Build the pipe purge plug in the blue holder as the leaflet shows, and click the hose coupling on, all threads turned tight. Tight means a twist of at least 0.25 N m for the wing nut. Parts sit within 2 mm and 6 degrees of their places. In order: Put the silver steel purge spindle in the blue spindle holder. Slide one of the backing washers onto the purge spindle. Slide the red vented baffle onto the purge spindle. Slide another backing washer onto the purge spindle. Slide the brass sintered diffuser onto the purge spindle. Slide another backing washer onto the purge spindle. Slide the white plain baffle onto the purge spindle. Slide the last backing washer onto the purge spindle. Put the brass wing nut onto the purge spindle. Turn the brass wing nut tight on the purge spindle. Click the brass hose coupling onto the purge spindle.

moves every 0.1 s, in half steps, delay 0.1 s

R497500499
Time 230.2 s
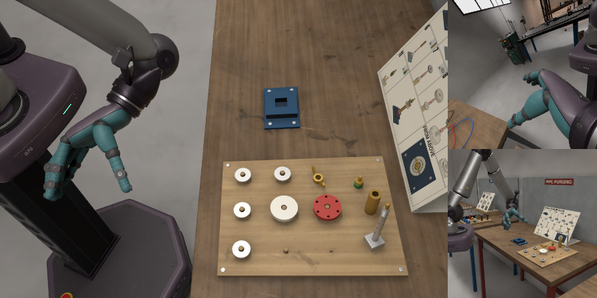C553 R429630332502545411400497496096t515488623i521606624m504606625r487607622l472604602e404540374

B502500505
B507501516
B513503533
R500500500 B519505548
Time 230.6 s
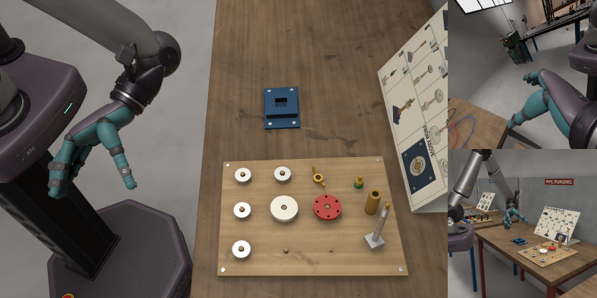C553 R432630334505545411400497493096t515488623i521606624m504606625r487607622l472604602e405540374

B524507561
B528508569
B529508573
B528508571
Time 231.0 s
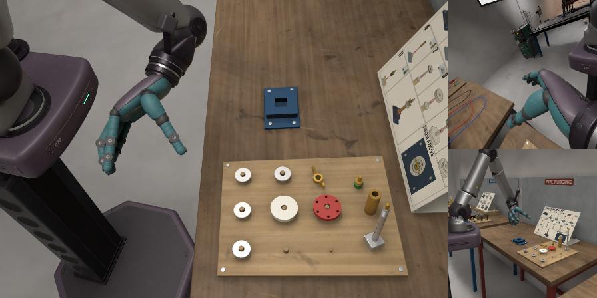C553 R452630348521545413403497475096t515488623i521606624m504606625r487607622l472604602e418540382

R496498499 B526507566
B522506557
B517504544
B511503527
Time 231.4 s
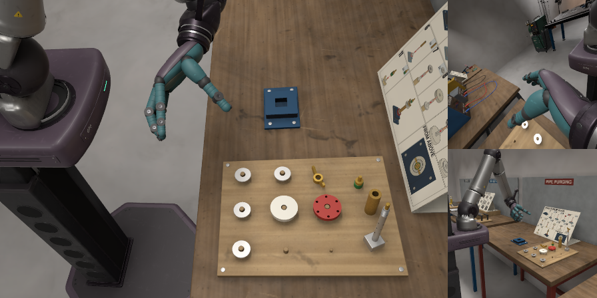C553 R470630365536545418409497458096t515488623i521606624m504606625r487607622l472604602e430540393

B504501511
hold
hold
hold
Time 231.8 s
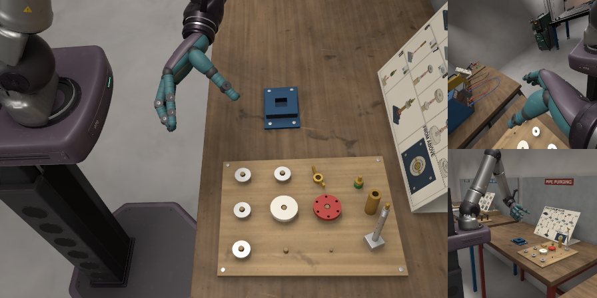C553 R472630368539545420411497455096t515488623i521606624m504606625r487607622l472604602e432540396

hold
hold
Ri499500500m500491500r500498500
Ri497500500m500470494r500475500l501490505
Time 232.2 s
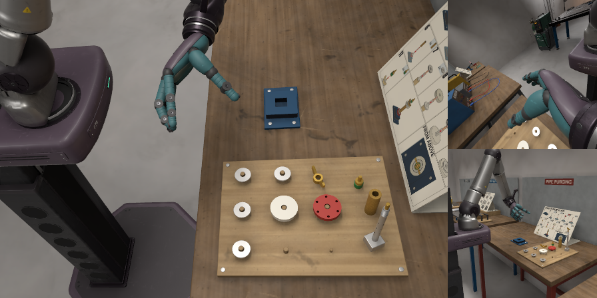C553 R472630368539545420411497455096t515488623i521606624m504606625r487607622l472604602e433540396

Ri495500500m501447474r501445484l504460505
Ri495500500m502450453r502441459l507438483
Rm502470457r502462446l506448457
Rr501488462l503476456
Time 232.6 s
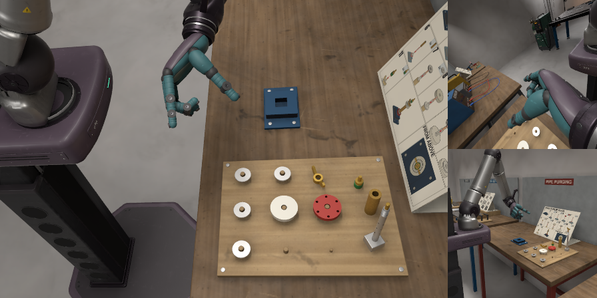C553 R472630368539545420411497455073t515488623i516605624m505547589r489545593l477549598e433540396

Rr501499484l500498475
Rm500500498l500501491
Rr500500499l500501497
Rr500500499l501500498
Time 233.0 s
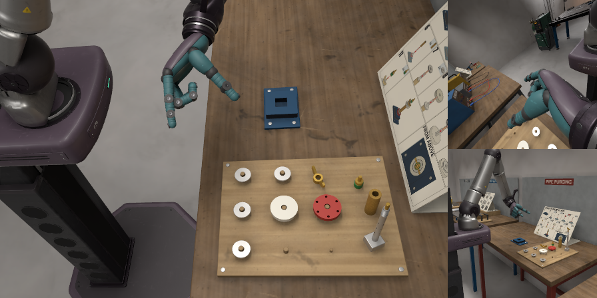C553 R472630368539545420411497455072t515488623i515605624m506543574r490540567l478539561e433540396

hold
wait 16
R513506489504492504500t500505502i500490502
R529514479506484508500t500512502i500483502
R550526466509474514500t500511501i500484501
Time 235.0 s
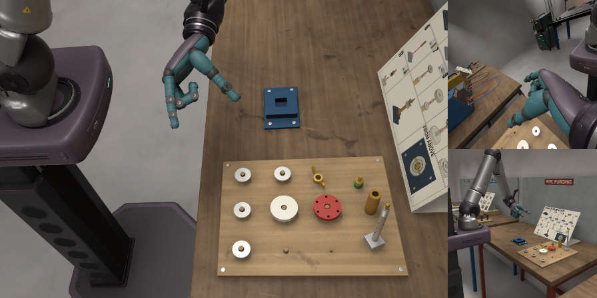C553 R473631368540547421412496453066t515490624i515599625m506544574r490540566l479539560e433540396

R562532459511468519500t500512500i500489500
R570536455513462521500t500509500i500489500
R572536454513460521500t500511500i500488500
R572538456513460521500t500511500i500489500
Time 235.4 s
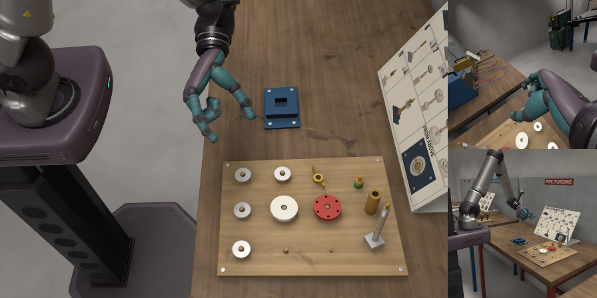C553 R484637362548556432422491438043t515505625i515582626m506544574r490540566l479539560e435542393

R572540454513460521500t500510500i500488500
R574542454515460521500t500510500i500494500
R574544454515460521500t500509500i500495500
R574546454515462521500t500506500
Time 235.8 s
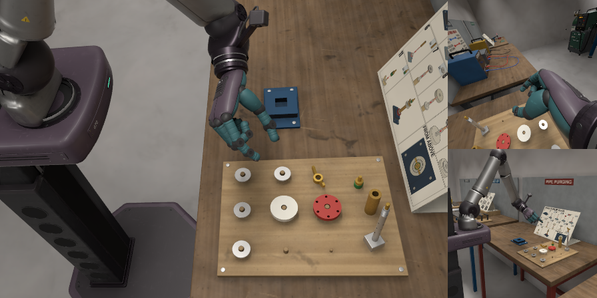C553 R498644355554567449440488421024t515518625i515570626m506544574r490540566l479539560e437543389

R574550454513462521500t500508498i501488497m500500499r500500499l500500499
R576552454513460521500t500504500i500499500m500500501r500501500
R576554454513460521500t501509498i501492498m500500499r500500499
R576556454515460521500t501517496i502486496m500500497r500500497l500500497
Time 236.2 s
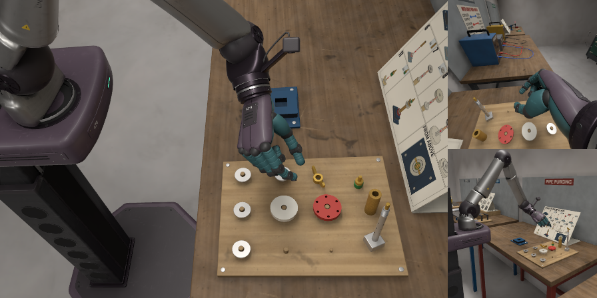C553 R511653348554577466460488409014t515526624i516564625m506543574r490540566l479539559e441547383

R578558454515460521500t499499500i499504500m500500501r500500501l500500501
R578560454515460521500m500500502l500500501
R578562454513460521500i498512503m500500502r500500502
R576562454513462521500t500496501
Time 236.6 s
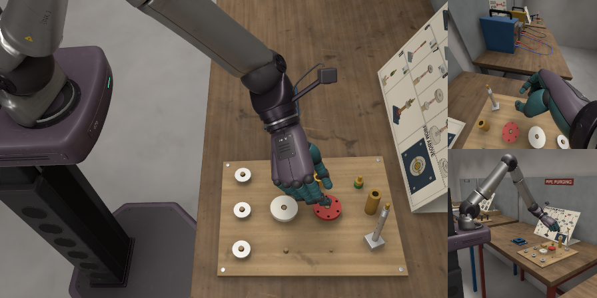C553 R524664341549586485483492402012t515528624i515566625m506543575r490540566l479539560e446552375

R572560456513464519500
R562552463511470517500
R548540470507476512500
R529522483506484506500
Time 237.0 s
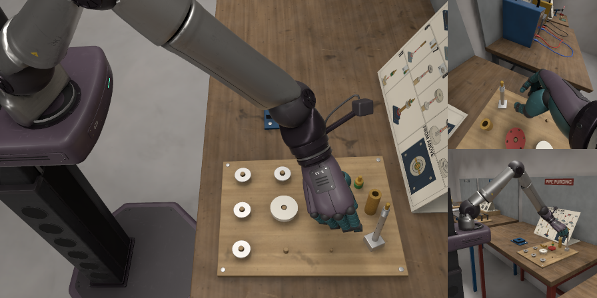C553 R536674335541591500503499400015t515526624i515568626m506543574r490540566l479539560e452561366

hold
hold
hold
hold
R498500500
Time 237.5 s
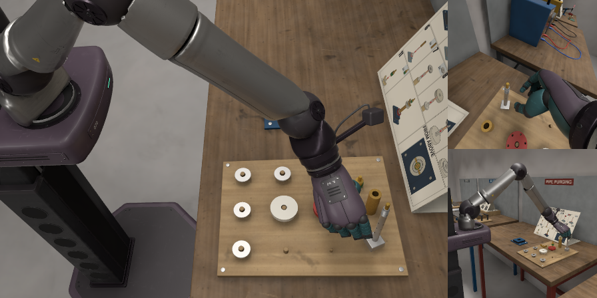C553 R538676334539592504509500400015t515526624i515568626m506543574r490540566l479539560e453565362

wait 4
R496498502
hold
hold
hold
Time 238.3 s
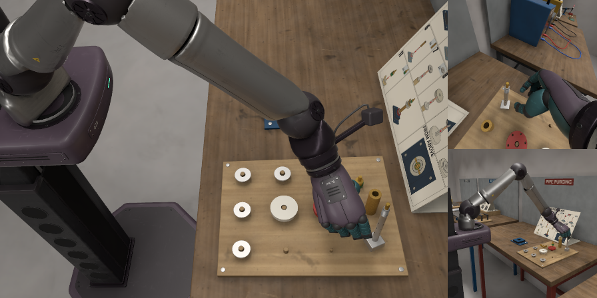C553 R538676334539592504508500400015t515526624i515568626m506543574r490540566l479539560e453565362

R508506502500510500500
R518516505500520500500
R528524509500530500500
R531528512500534500500
R527524511500532500500
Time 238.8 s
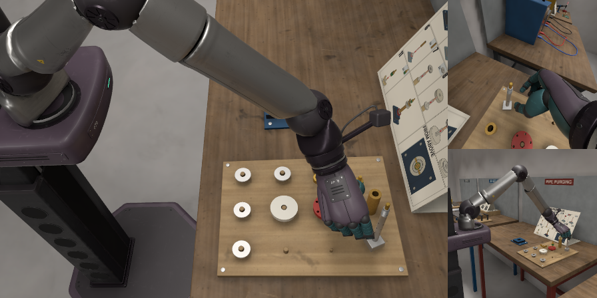C553 R541678334539592500500501400015t515526624i515568626m506543574r490540566l479539560e456568363

R522520509500526500500
R514514505498518500500
R506508502
R502504502500506500500
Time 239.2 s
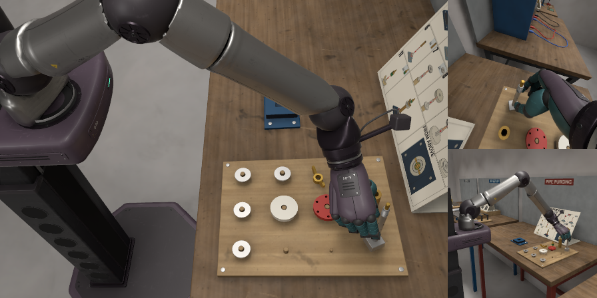C553 R545682335538592494483501401015t515526624i515568626m506543574r490540566l479539560e462576365

hold
hold
R498498500500500500500
hold
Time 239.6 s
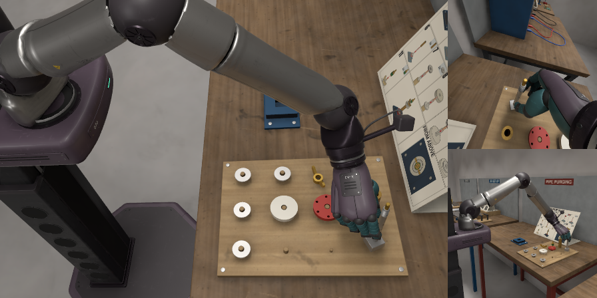C553 R546683336538592493481500402015t515526624i515568626m506543574r490540566l479539560e463577366

hold
Rt500505500i500495500
hold
Rt500505500i500494500
Rt500504500i500494500
Rt500504500i501494500
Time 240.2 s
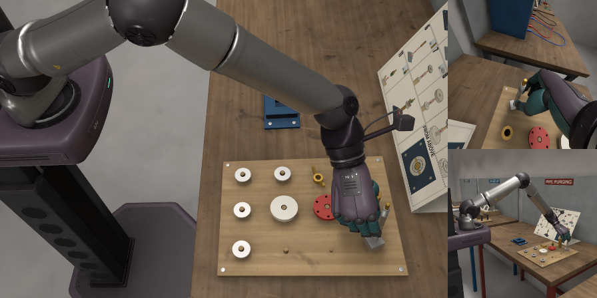C553 R546683336538592493481500402007t515531624i515562626m506543574r490540566l479539560e463577366

Rt500504500i501494500
Rt500504500i501494500
Rt500504500i500496500
Rt500502499i500496498
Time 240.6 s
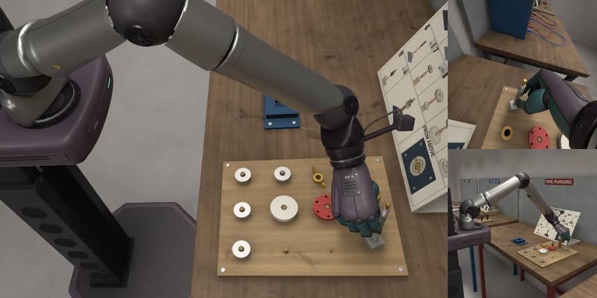C553 R545683336538592493481500402001t515534625i516557626m506543574r490540566l479539560e463577366

Rt500506498i501492497m500500498r500500498l500500499
Rt501509497i502490496m500500497r500500497l501500497
Rm500500497
Rt501509497m500500497r500500497l501501497
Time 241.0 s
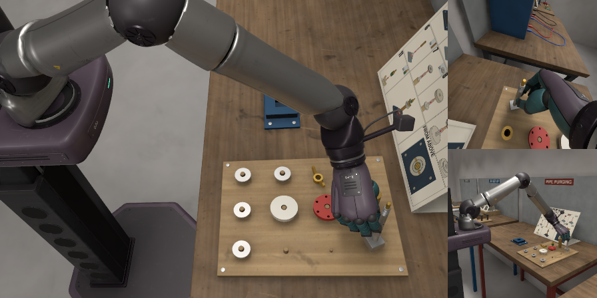C553 R546683336538592493481500402000t515537624i517552625m506543572r490540564l479539558e463577366

Ri501495498m500500497r500500497l501501497
R498494500t501505498i501494498m500500497r500500497
R498486500t500500502i499505502m500500505r500500504l500499504
R498476500
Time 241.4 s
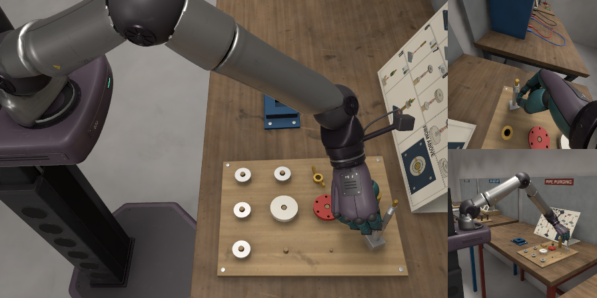C553 R546682336538592493481500402000t515539623i517550624m506544569r490540561l479540555e463577366

R496470500t500502501m500500505
R494464506500498500500i500499500
R489454513500494500500t501506498i501493498m500500499
R489458515t501509496i502489496m500500497r500500497l500500498
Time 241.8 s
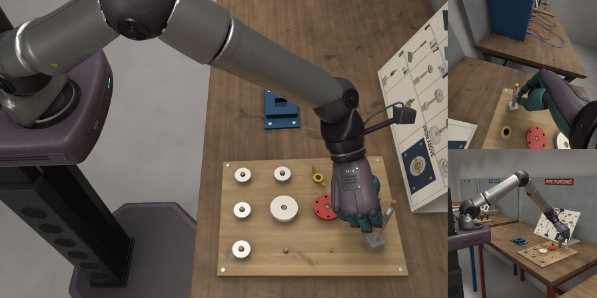C553 R545678336538592493481500402000t515540625i516554626m506543574r490540566l479539559e461574366

R492472510t501508497l501500497
R496488504500498500500t501508497i501491497m500500497r500500497
Rt501509497i501491497m500500497r500500497l501501497
R498498500m500500497r500500497
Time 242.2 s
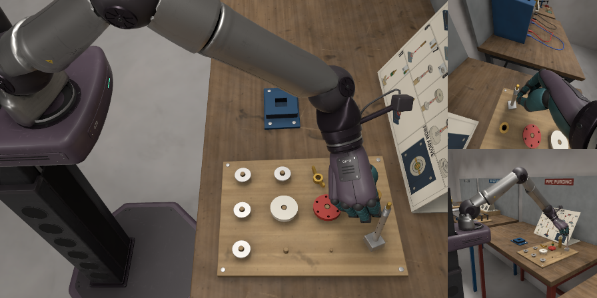C553 R544673338538592494484500401000t515541624i517552625m506543571r491540562l479539557e459570366

Rm500500497r500500497l500500498
R496498500l500500498
R484502497500498500500t501503498i501497498m500499500r499500500l501500500
R472506495500494500500t500492500i499509500m500500504r499501504l500500502
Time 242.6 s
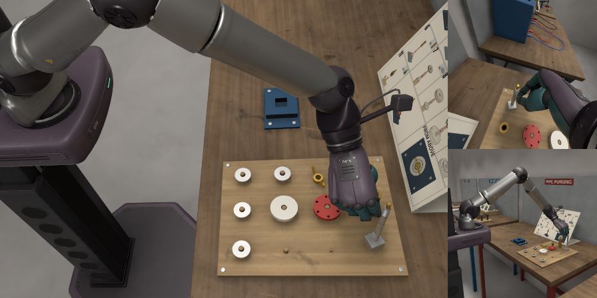C553 R544673338538592494484500401000t515541624i517552625m506543568r491540559l479539554e459570366

R464510492t500485500i498516500m500500506r500500504l500500505
R466512492500494500500t500485501i498516501m500501505r500499503
R476508493r500500502l500500503
Rr500500502
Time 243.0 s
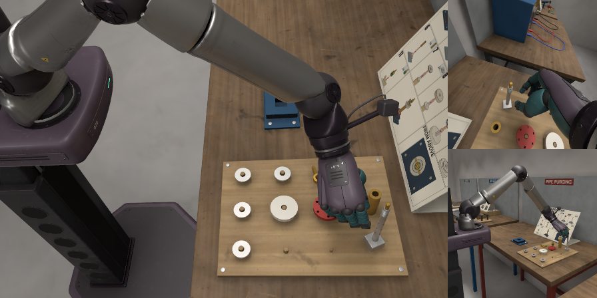C553 R539675337539592495487500401013t515527624i515567625m506544574r490540564l479539558e457567366

Ri500501500
Rr500500502
hold
hold
Rt500501500
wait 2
R508508500500502500500
R518518499500504500500
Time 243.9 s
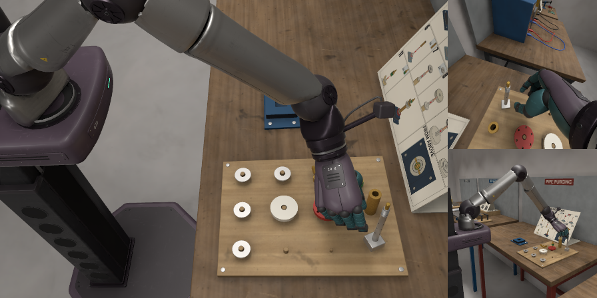C553 R538675337538592495488500401016t515526624i515568626m506544574r490540566l479539559e456567365

R528528497500508500500
R532532496500508500500
R530528498500508498500
R522524497500506498500
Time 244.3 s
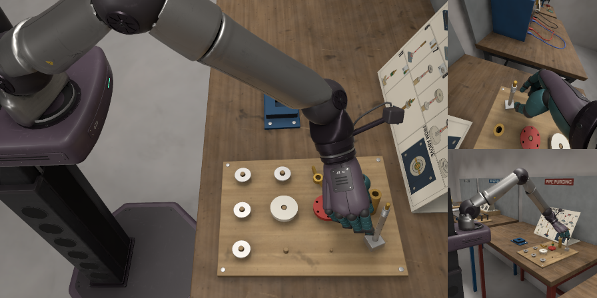C553 R542679336538592494484500401016t515526624i515568626m506544574r490540566l479539559e460572365

R514514499
R508508498500502500500
hold
hold
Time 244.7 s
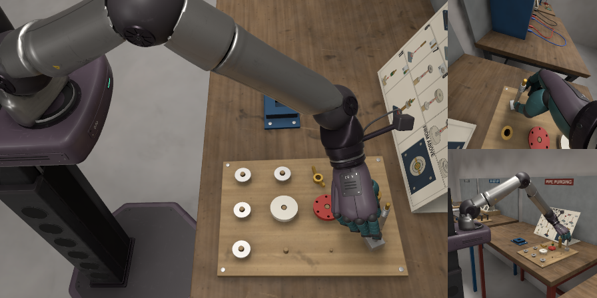C553 R546683336538592493482500402016t515526624i515568626m506544574r490540566l479539559e463577366

R498500500
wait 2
R500498500
hold
R500498500
hold
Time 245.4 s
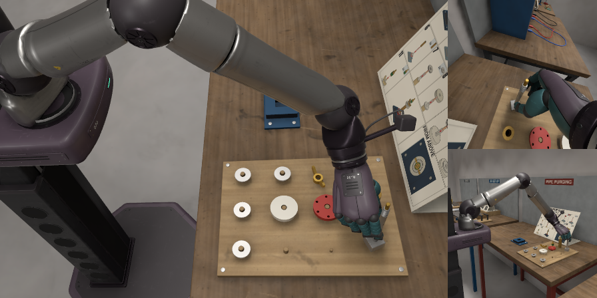C553 R546683336538592493481500402016t515526624i515568626m506544574r490540566l479539559e463578366

hold
Rt500505500i500495500
hold
Ri500495500
Rt500504500i500495500
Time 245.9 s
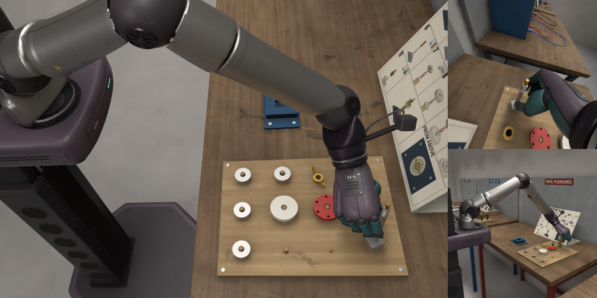C553 R546683336538592493481500402009t515530624i515564626m506544574r490540566l479539559e463578366

Ri500495500
Rt500504500i501495500
Rt500504500i501494500
Rt500504500i501494500
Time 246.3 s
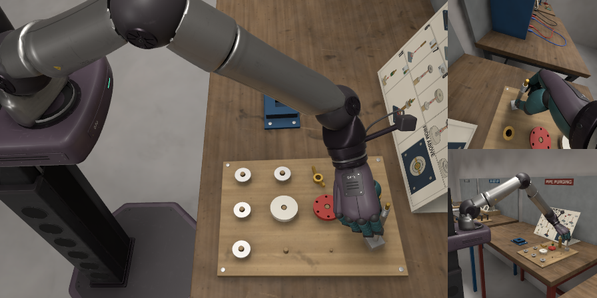C553 R546683336538592493481500402003t515534624i516559626m506544574r490540566l479539559e463578366

Rt500501500i500498499
Rt500505498i501494497m500500499r500501499l500500499
Rt501510497i502490496m500500497r500500497l500500497
Ri502489496l501500497
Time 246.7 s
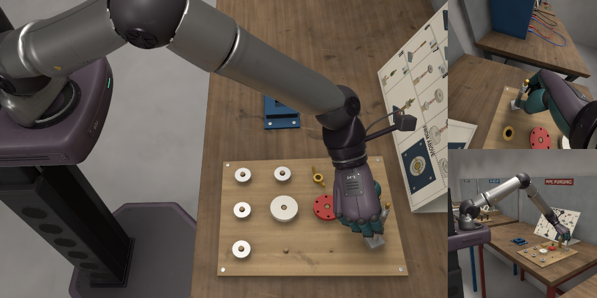C553 R546683336538592493481500402001t515534624i516557625m506544573r490540566l479539559e463578366

Rt501510497m500500497r500500497
Rm500500497r500500497l501501498
R498494500m500500497r500500497l500500498
R498486500t501509497m500500497r500500497l500500498
R498476500m500500497r500500497l500500498
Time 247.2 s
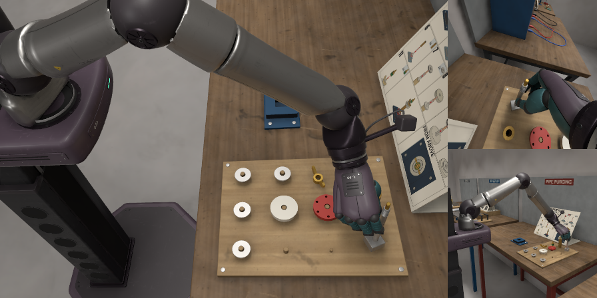C553 R546683336538592493481500402000t515535624i516557625m506544569r490540561l479540555e463578366

R498468500
R494460506500498500500m500500497r500501497l500501498
R487450515500494500500
R479440529500488500500
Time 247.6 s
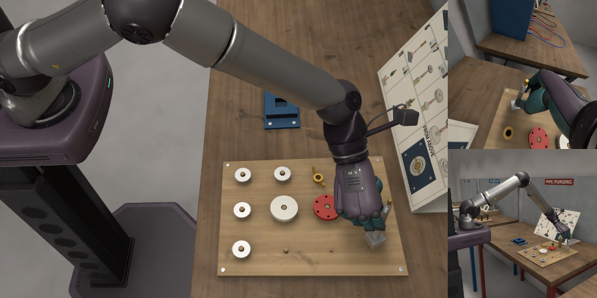C553 R546679336538592493481500402001t515535624i516557625m507544566r490540558l479540553e462575365

R468430544500482500500i501490497m500501498r499501499l500501499
R457434564500476500500
R444444581500468500500
R435462597500462500500r500502499
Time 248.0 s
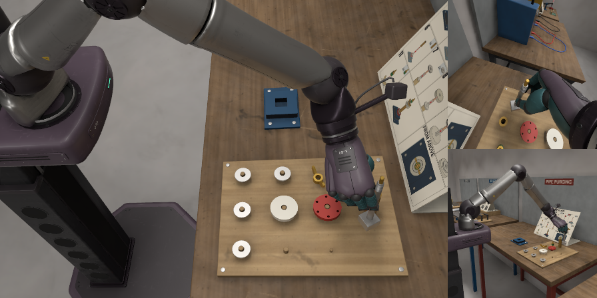C553 R542669342539592496490500400001t515535624i516557626m507545563r490541557l478541551e455564367

R427478606500456500500
R424492612500454500500
R422498614500452500500
R422502616502452500500
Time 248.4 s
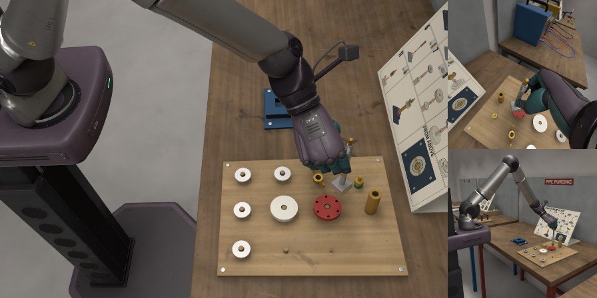C553 R531664360539592505514500401001t515535624i516557626m507545563r490543556l478542551e446553373

R424502616502452500500
R428504619502452500500
R434506621500452500500
R442508625500454500500
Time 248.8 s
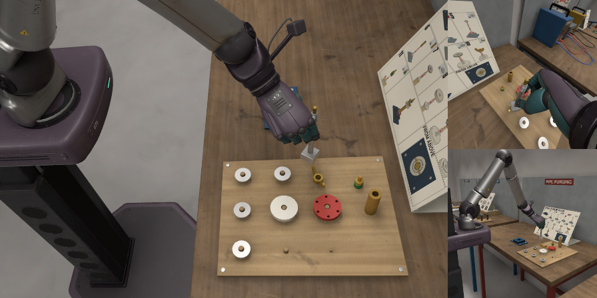C553 R519665380536592516541500409001t515535624i516557626m507545563r490543556l478542551e439546378

R452510628500456500500
R463512630500458500500
R475514631500460500500
R486516627502464500500
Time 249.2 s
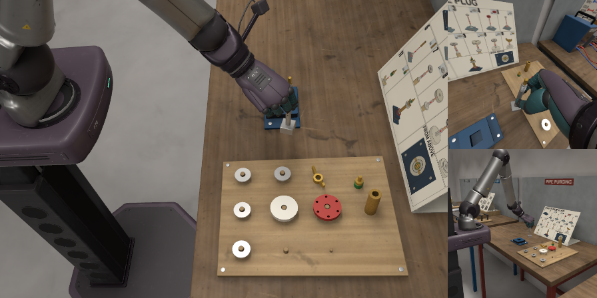C553 R510667402531592524563500422001t515535624i516557626m507545563r490543556l478542551e438545383

R492516620502466500500
R499514606502472500500
R502512588500476500500e531524520
R503508566500482500500
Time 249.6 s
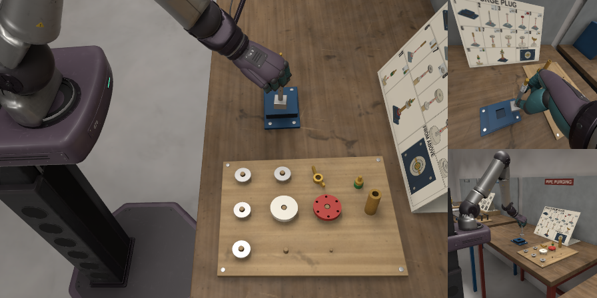C553 R508670423525592530577500437001t515535624i516557626m507545563r490543556l478542551e443548388

R500504544500488500500
R499500524
R497500512
hold
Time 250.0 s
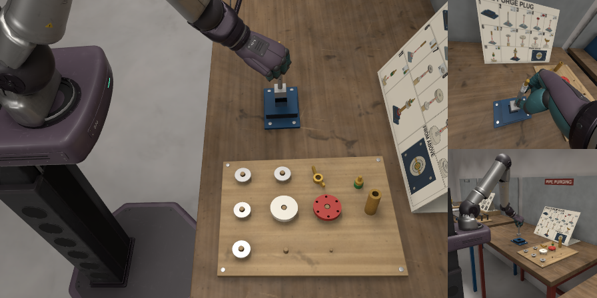C553 R509671432522592532582500443001t515535624i516557626m507545563r490543556l478542551e447550390

hold
hold
hold
hold
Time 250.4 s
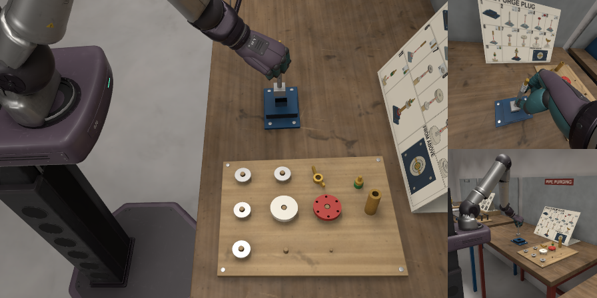C553 R509671433522592532582500443001t515535624i516557626m507545563r490543556l478542551e447551391

hold
hold
hold
hold
